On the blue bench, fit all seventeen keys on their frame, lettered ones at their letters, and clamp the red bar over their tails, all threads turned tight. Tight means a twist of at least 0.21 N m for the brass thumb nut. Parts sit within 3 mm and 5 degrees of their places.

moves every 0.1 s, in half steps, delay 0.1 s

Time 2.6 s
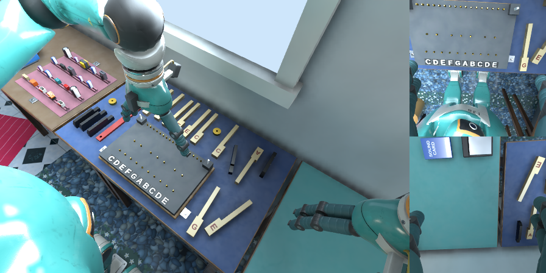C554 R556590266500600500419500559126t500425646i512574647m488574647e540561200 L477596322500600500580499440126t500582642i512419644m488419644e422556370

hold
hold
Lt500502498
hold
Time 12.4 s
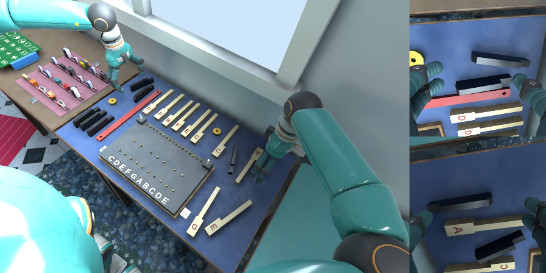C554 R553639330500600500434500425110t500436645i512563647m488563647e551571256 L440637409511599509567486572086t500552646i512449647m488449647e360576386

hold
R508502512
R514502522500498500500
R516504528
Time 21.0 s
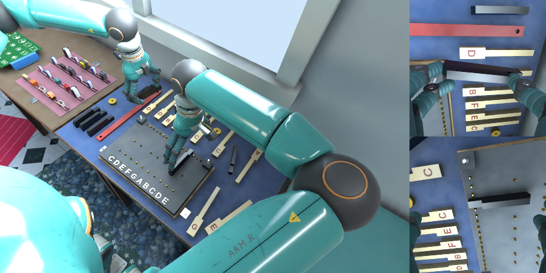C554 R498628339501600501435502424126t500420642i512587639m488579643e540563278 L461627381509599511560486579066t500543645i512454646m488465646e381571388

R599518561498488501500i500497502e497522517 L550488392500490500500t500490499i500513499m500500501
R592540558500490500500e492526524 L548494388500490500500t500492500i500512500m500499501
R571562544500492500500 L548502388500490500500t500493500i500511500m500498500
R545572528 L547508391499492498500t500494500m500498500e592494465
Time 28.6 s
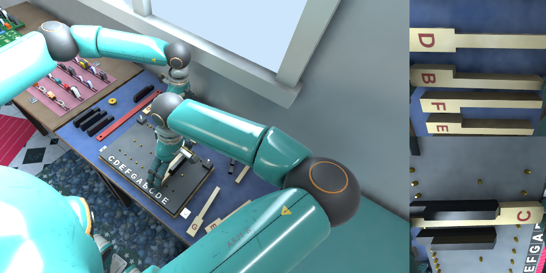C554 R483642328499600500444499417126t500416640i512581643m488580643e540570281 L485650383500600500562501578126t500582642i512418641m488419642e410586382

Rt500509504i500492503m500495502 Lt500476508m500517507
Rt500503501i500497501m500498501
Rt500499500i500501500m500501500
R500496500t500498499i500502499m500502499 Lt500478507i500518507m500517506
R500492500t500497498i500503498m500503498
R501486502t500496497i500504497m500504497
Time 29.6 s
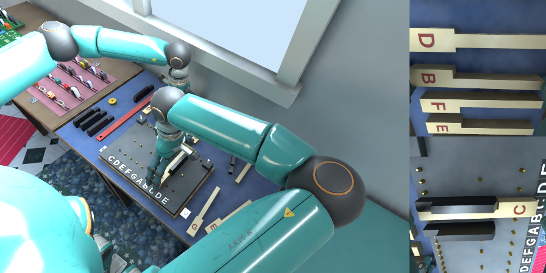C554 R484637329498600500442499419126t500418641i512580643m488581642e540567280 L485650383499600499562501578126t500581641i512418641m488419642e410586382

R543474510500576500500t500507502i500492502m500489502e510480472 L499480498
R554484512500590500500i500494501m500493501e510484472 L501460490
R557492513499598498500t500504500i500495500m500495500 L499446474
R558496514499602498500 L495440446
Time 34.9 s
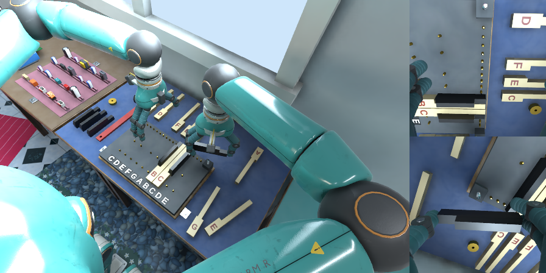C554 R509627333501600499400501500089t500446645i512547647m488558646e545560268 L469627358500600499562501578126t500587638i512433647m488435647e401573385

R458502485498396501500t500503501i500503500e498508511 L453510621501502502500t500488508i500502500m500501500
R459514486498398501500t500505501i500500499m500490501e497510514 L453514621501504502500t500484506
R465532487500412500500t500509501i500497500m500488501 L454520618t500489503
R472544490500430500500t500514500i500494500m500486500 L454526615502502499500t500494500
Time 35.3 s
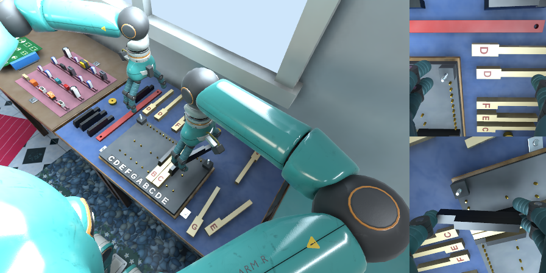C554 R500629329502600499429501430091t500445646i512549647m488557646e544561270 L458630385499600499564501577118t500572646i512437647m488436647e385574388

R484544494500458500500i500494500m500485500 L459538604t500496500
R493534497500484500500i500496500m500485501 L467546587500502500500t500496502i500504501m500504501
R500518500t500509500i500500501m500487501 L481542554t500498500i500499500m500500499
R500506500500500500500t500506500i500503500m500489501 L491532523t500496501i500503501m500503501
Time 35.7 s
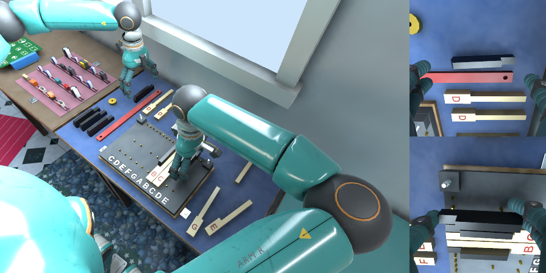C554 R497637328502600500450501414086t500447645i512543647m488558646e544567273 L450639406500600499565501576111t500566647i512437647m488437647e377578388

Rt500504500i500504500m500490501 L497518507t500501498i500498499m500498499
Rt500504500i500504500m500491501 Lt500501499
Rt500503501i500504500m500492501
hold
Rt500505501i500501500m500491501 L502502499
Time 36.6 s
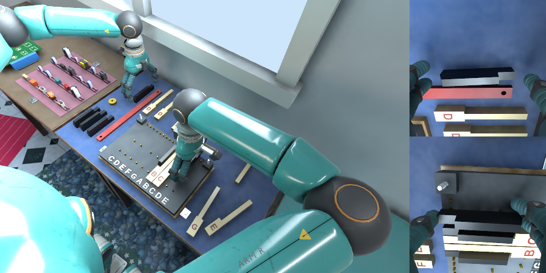C554 R497639328502600500450501414088t500446646i512546647m488557646e544568273 L450646407500600499565501576113t500566646i512436646m488436646e377582389

R500510500t500511500i500498500m500486501 L498520501t500487500i500513500m500512500
R500510500t500507500i500501500m500490501 L500514500m500512500
R500510500t500502500i500501500m500497500 Li500506500m500505500
R500508500t500499500i500502500m500501500 Lt500504500
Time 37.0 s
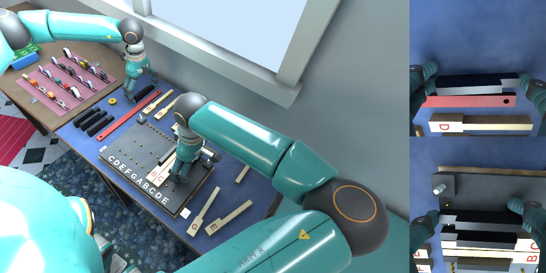C554 R497641328502600500450501414087t500446645i512543647m488558646e545569273 L450649408500600499565501576094t500556645i512447646m488444646e377584389

Rt500499500i500502500m500501500 Lt500498502i500505501m500508501
Lt500491502i500510501m500513501
Lt500486501i500511500m500512501
Lt500483500i500512499m500516500
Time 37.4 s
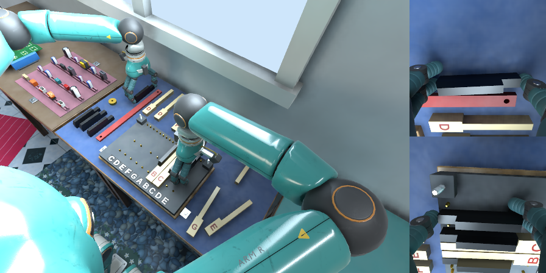C554 R497642328502600500450501414090t500445645i512544647m488560646e545569273 L450649407500600499565501576091t500557647i512453647m488445646e377584389

Ri500502500 Lt500482499i500509499m500518500
Lt500485499
Ri500503500 Lt500491500i500500501m500516501
R500502500 Lt500495500i500496501m500515501
Lt500496500i500494500m500513500
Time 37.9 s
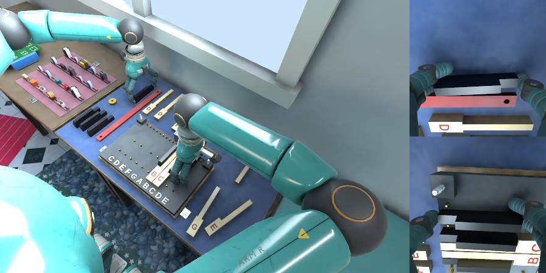C554 R497642328502600500450501414090t500445645i512545647m488560646e545569273 L450649407500600499565501576084t500554646i512463646m488443646e377584389

Rm500499500 Lt500497500i500494500m500511501
Rt500496500i500506500m500502500 Lt500497501i500495500m500509501
Rt500490500i500522499m500509501 L500492500t500497501i500496500m500508501
R500500500t500489500i500523499 L501480497t500497501m500507501
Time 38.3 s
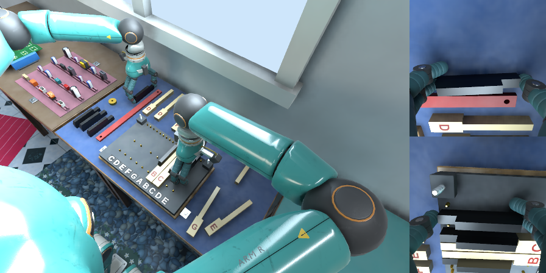C554 R497642328502600500450501414091t500444645i512546647m488560646e545570273 L450649407500600499565501576089t500557645i512456647m488445646e377584389

R499496498t500495500i500522498m500503501 L506464487t500497500
R500492500i500506499m500496500 L511450473i500498500
R500486500i500497500m500495500 L520442451501502502500t500497500
R501478502500502500500t500496500i500498501m500501500 L529442428e515468497
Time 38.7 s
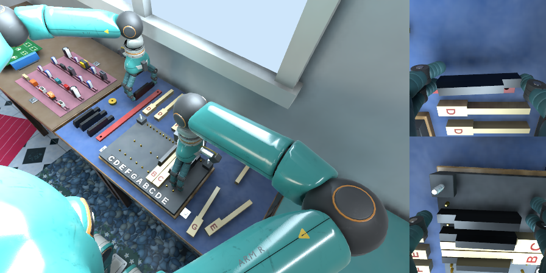C554 R497641328502600500450501414115t500436645i512570646m488566647e545569273 L451642404500600499565501576091t500558645i512454647m488446646e377581389

R506462501500510500500t500489500i500508500m500511499e497474492 L536448411t500495501i500501500e524468496
R511450502500522500500t500484496i500517495m500520494e497466488 L537454401500502500500t500493501i500502500m500507500
R525458505500550500500t500478490i500521490m500522490e500474483 L541462396t500492501
R539474505500580500500t500485492i500515491m500516491e502484482 L541472393t500493501i500502500
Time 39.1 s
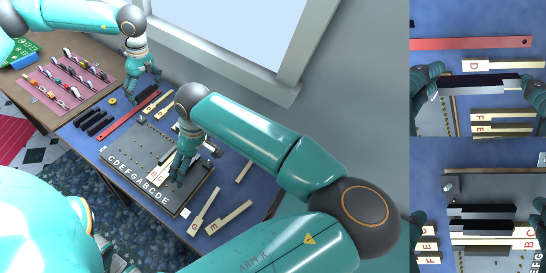C554 R498633328502600500442501418126t500426645i512575645m488574646e544564271 L458630386500600500566500575091t500558645i512454647m488446646e383574388

R549488508500598500500t500490494m500509494e508490476 L543480392500500500500m500508501
R551498507500604500500t500495496e507498481 L545488391500502500500t500495500
R552508506498606501500t500498498e507500481 L542502390t500496500i500499500
R551510507500606500500t500499499e506502484 L541516396500502500500t500497500m500508501
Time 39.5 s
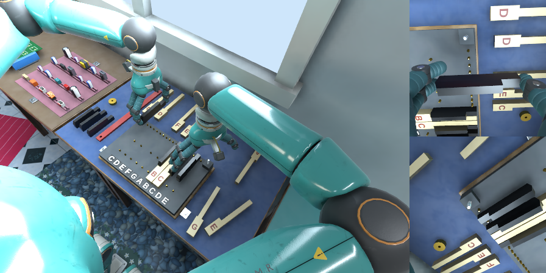C554 R508630329501600499404501474126t500410636i512590637m488590637e546562266 L467626362499600501567500575089t500557646i512455647m488445646e396572386

R552512509500606500500e506502484 L533538413i500498500m500507500
R552514509500606500500e504500488 L525550437t500497500
R551520507500606500500e506504487 L513550465
R551518507502606499500e505506489 L506534487
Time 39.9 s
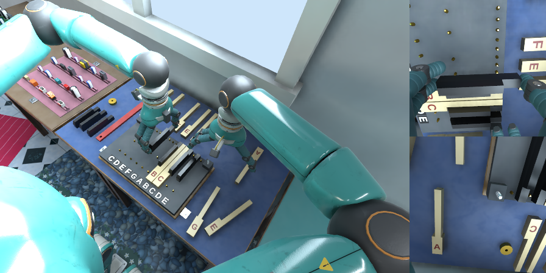C554 R519633331499600499414500551126t500409635i512590636m488590636e547562263 L474633343499600501567500574091t500558645i512454647m488446646e411575381

R551520507501604497500e505506489 L501518497t500497501i500499500
R551522507499604498500e502504496
R551524507502606499500
R549524508502604499500
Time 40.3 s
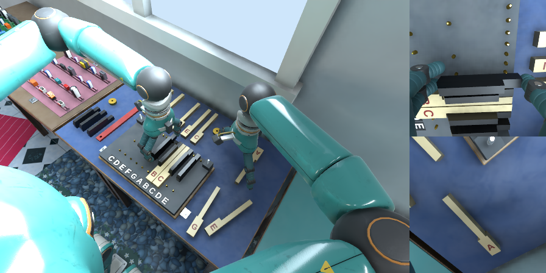C554 R530637332500600500477500597126t500409635i512590636m488590636e548564261 L475638341499600501567500574092t500559645i512453647m488446646e412577381

R546526508500594500500 Lt500495501i500501500
R538524506499580498500e499504506 Lt500494501
R527520504501558497500
R517512503502534499500 Lt500494500
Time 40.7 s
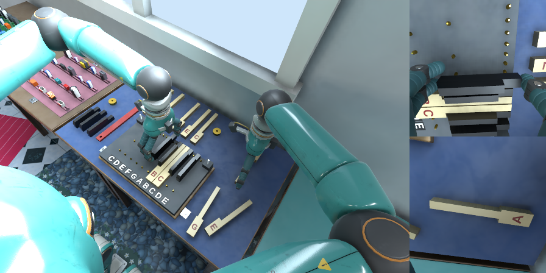C554 R540643334500600500546500589126t500409635i512590636m488590636e548566262 L475638341499600501567500574091t500559646i512454647m488446646e412577381

R507506500500516500500 Lm500507501
Lt500495500
hold
R500500500
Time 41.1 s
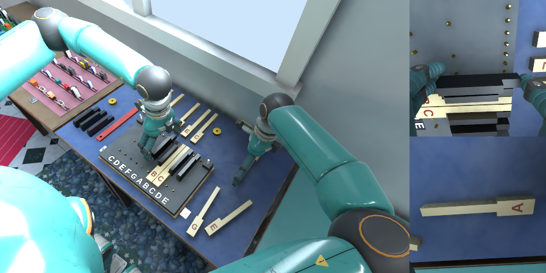C554 R542644334501600500560499580126t500409635i512590636m488590636e548566262 L475638341499600501567500574091t500557645i512454647m488445646e412577381

R500502500
R500508500 L499506498
R499514498 L496510498
R499520498 L497512499
R500524500t500504503i500495504m500495504 L500510500
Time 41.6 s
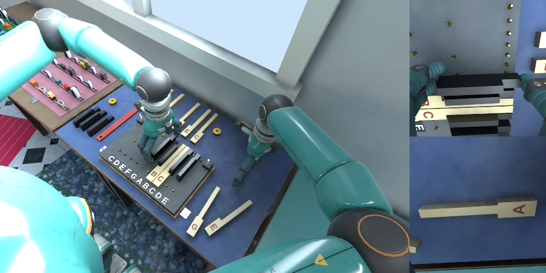C554 R542646334501600500560499580126t500409635i512590636m488590636e548567262 L475639341499600501567500574091t500558645i512454647m488445646e412578381

R500520500t500510507i500494504m500494504 L500510500
R500514500t500506504i500493504m500494504 L500510500t500497501m500505501
Rt500505503i500493504m500493504 L500510500t500499500m500502500
R500502500t500499500i500499501m500499501 L500508500t500501500i500499500m500499500
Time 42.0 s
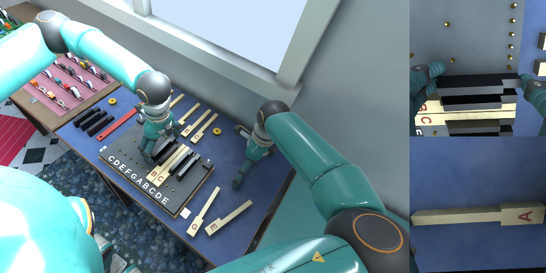C554 R542650334501600500560499580126t500416640i512585640m488585640e549569263 L475641341499600501567500574091t500558645i512454647m488445646e412579381

Rt500505503i500496502m500496502 L500504500t500501500
Rt500512505i500493503m500492503 L500502500
Rt500516506i500489504m500489504
Ri500489504
Rt500514506i500488505m500489505 Li500498500
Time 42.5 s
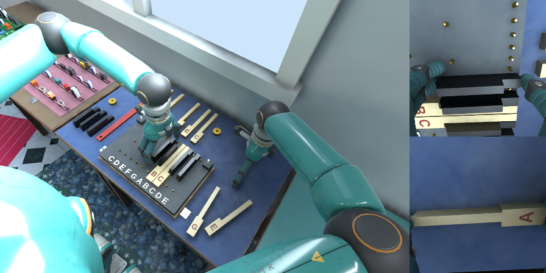C554 R542650334501600500560499580126t500418641i512582641m488582641e549569263 L475642341499600500567500574094t500559645i512453647m488444646e412580381

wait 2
Li500498500
hold
Li500498500
R500500500t500517507i500485506m500487506 Lt500504500i500494500m500496500
R500492500t500524508i500480507m500482507 L500500500t500508500i500481499m500491500
R497482499500498500500m500481507 L500498500t500505500i500479499m500492500
R488466501500484500500i500480507 L500496500t500501500i500482498m500497500
R476456500500466500500t500523508m500482507 L500492500i500497500
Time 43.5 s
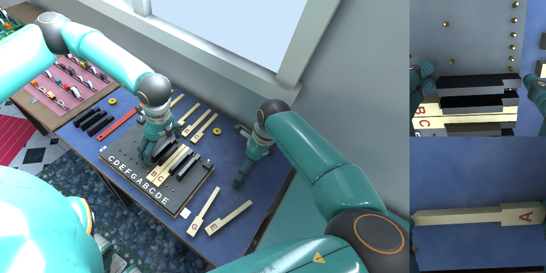C554 R542649334501600500559499580126t500419641i512581642m488582642e549568262 L475642341499600500567500574111t500565645i512438647m488437646e412580381

R458452502500444500500e494476499 L500486500i500504500
R443452502500424500500t500521507i500482507m500484506e492472503 L497480502t500502500i500504501m500498500
R433458501500410500500t500520507i500483507m500485506e492482510 L484470508m500498500
R429464502500404500500t500519507i500484507m500486506e491486516 L468460517
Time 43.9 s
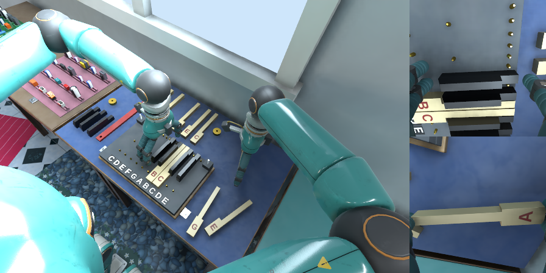C554 R534638334501600501523499597126t500418641i512581642m488582642e548563262 L474639341499600501567500574111t500564645i512435646m488437646e411578381

R425472502498400501500t500518507i500484506m500487505e491488518 L442464529
R425472502499398503500t500516506i500485506e488488522 L420470542498498501500
R423478501499398503500t500515506i500486506m500489505 L404480550498498501500
R423480501500398500500t500514506i500487505m500490504 L396486553
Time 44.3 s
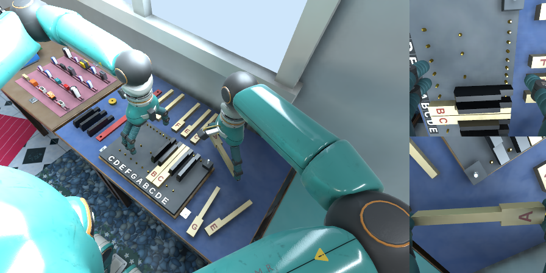C554 R517632334500600500450499587126t500418641i512581642m488582642e545561266 L463632347499600500567500574114t500566645i512435647m488435646e398574386

R423484501500396500500 L394494554
R426488501500396500500i500488505m500490504e483496536 L393500555
R425492502500396500500m500491504e479496541 L393506555498498501500
R422494502499396503500e477502544 L394510554
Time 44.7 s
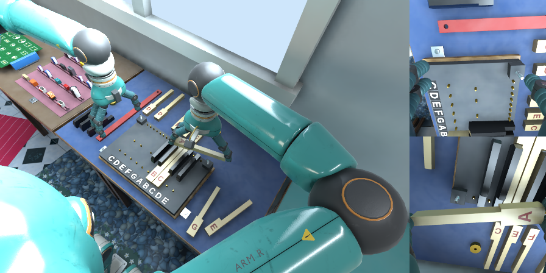C554 R501628335500600500403500526126t500417641i512581642m488581642e542560273 L439630359500600500567500575114t500566645i512435647m488435646e370572387

R423502501499396503500e477508544 L396516553
R426508501501398502500e475512546 L399524554
R433518501500408500500e475518546 L413534546
R445526501500424500500e478518539 L430540535500498500500
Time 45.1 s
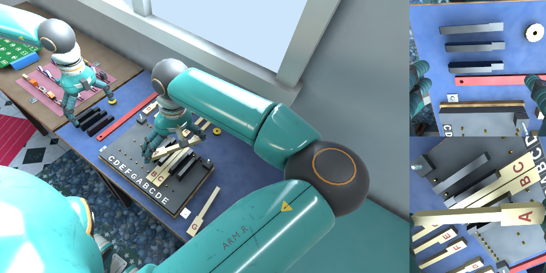C554 R483628335499600500414499449126t500418641i512581642m488582642e537562283 L416633371500600499566501575114t500566645i512435647m488435646e342569378

R467530501500452500500 L457538522
R486526500501478502500 L481530511
R496516501499492503500t500513506m500491504
R500504500 L500504500
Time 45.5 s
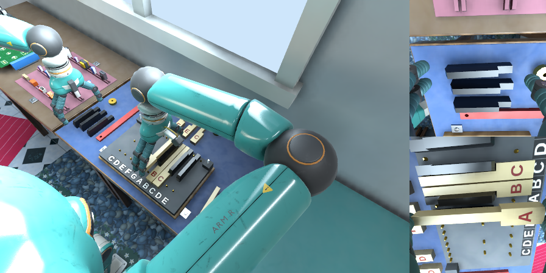C554 R475634335500600500440500420126t500418641i512581642m488582642e533566289 L406641376500600499565501576114t500566645i512435647m488435646e332568372

hold
Rt500513505i500489504m500492503
R500500500t500512505m500493503 L501502502
R497502499501500497500t500511504i500490504 L501514502
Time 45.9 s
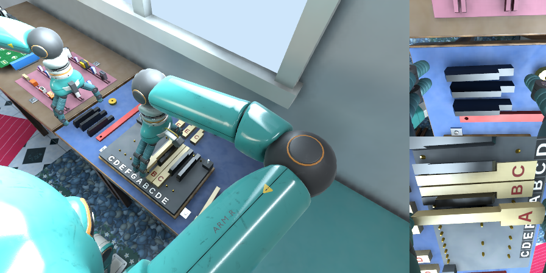C554 R475634335499600499441499419126t500417641i512581642m488582642e533566289 L406642376500600499565501576114t500566645i512435647m488435646e332568372

Rt500513506i500488505m500491504 L501526502
R497508499t500515506i500487505 L501530502500502500500
R500516500m500490504 L501526502t500495500i500504500m500505500
R500520500 L500520500t500487500i500512500m500513500
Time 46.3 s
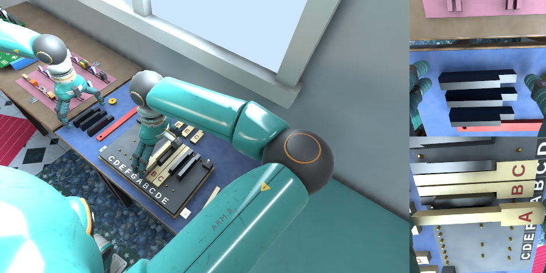C554 R474636335500600499441500419126t500418641i512581642m488582642e533566290 L406647377500600499566501575114t500566645i512435647m488435646e333570373

R500518500 L500514500i500512500m500513500
R500516500 Lt500491500i500505500m500506500
R500514500 Lt500506500m500501500
R500514500 Lt500500501i500503500m500507501
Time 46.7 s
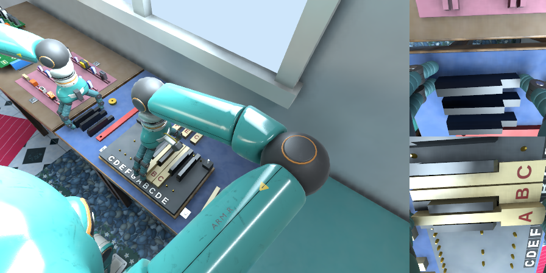C554 R474640335500600499441500419126t500418641i512581642m488582642e533569291 L406650377500600499566500575095t500556645i512446647m488443646e334571374

R500514500 Lt500493502i500509501m500512501
R500512500 Lt500483501i500515500m500516500
R500510500 Lm500515500
Lt500482500i500509500m500518500
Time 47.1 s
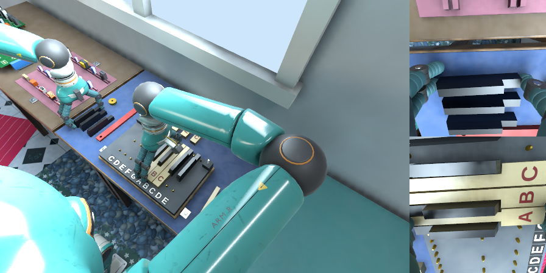C554 R475643335501600499441500419126t500418641i512581642m488582642e533571291 L406650377500600499566500575089t500557646i512455647m488446646e334571374

Lt500484500i500506500
Lt500488500i500502500m500517500
Lt500492500i500498500m500514501
Lt500495500i500495500m500513501
Lt500496500i500494500m500512501
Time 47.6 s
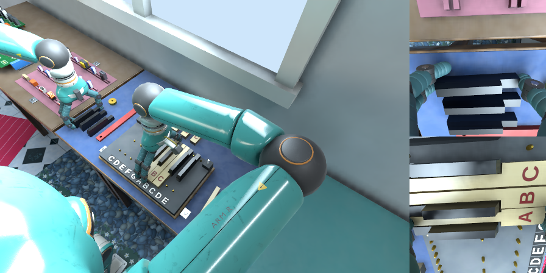C554 R474643335501600500441500419126t500418641i512581642m488582642e533571291 L406650377500600499566501575086t500555646i512461647m488445646e334571374

Rt500511505i500490504m500493503 L500500500t500497501i500494500m500510501
Rt500504502i500497502m500498501 L500490500t500497501
R501500502t500499500i500501500m500501500 L502476499t500497500i500497500m500508500
R501496502t500498499i500502499m500502499 L514458493
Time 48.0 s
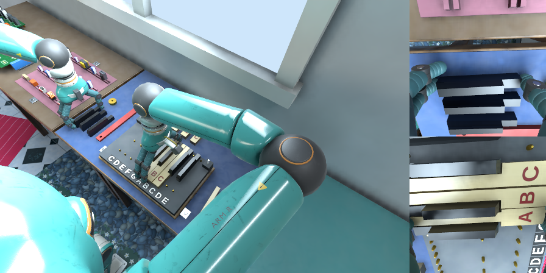C554 R474643335501600500441500419126t500417641i512582642m488582642e533571291 L406649377500600499566501575091t500558646i512455647m488446646e334571374

R500492500t500497498i500503498m500503498 L530444484
R502486499t500497497i500503497m500503497 L559442470t500496501i500499500e553494529
R504480495t500498498i500501498m500502498 L587446458m500506501e589500546
R517472482500498500500t500495497i500504497m500504497 L605454449501502502500t500496501i500499500e613512554
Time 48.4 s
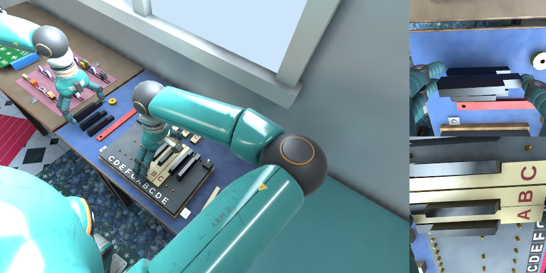C554 R475641335501600500441500419126t500414639i512585640m488585640e533570291 L413638373500600499566500575092t500559645i512453647m488447646e339569377

R531466467t500496497i500504497 L612466444e635514547
R548466446498496501500i500504498m500503498 L615478442t500494501i500501500m500508501e642510535
R561466430 L618484442502502499500t500491501i500503500m500510500e645504518
R571476419498496501500 L617496441t500490501i500504500
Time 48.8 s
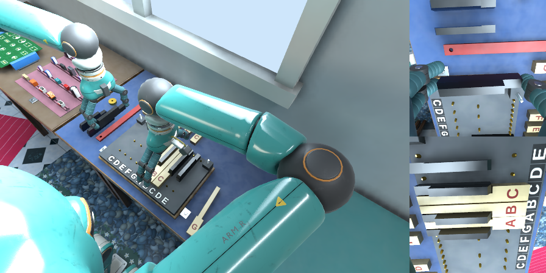C554 R481634328500600500442500418126t500410636i512588637m488589637e539566282 L437630361499600500567501575092t500559645i512453647m488447647e367571387

R577486414500494500500e547486379 L615506442m500511500
R576506413498494501500 L602524448t500492500i500501500m500510500
R572524418498494501500 L586534456502502499500t500494500i500499500m500509500
R557548435 L556538472t500496500i500498500
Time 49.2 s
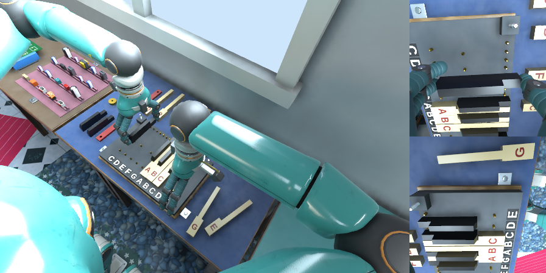C554 R498631310500600499446499416126t500409635i512590637m488589637e549563256 L462631349499600501567501574089t500557646i512456647m488446646e397574386

R539560454500498500500 L525532488t500497501i500497500m500508501
R519552478 L506518498
R506536494 L500506500
R500518500 Lt500496500m500507500
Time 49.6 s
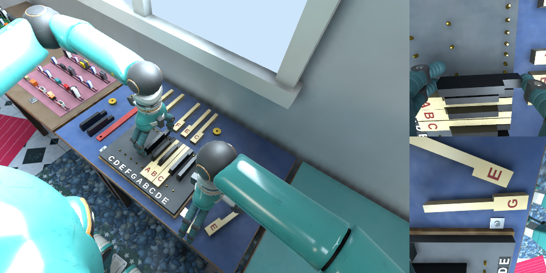C554 R507642299500600499447499415126t500409635i512590637m488589637e552569241 L470638345499600501568500574091t500559645i512454647m488446646e406578384

Li500499500
Lt500495500
R500500500
hold
R501504502 L498504497
